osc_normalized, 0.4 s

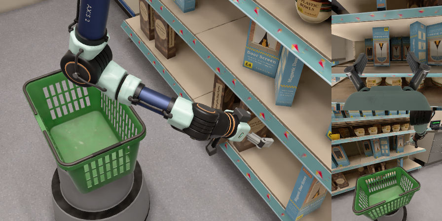R 262 -219 623, 79 -25 -56, 30 95 0, 96. Base. Camera -451 -597 1525, 47 49 -73, 72 -69 -1

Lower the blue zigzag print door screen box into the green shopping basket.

[0.000, 0.000, 0.000, 0.000, 0.000, 0.000, -1.00, 0.267, -0.307, 0.040]
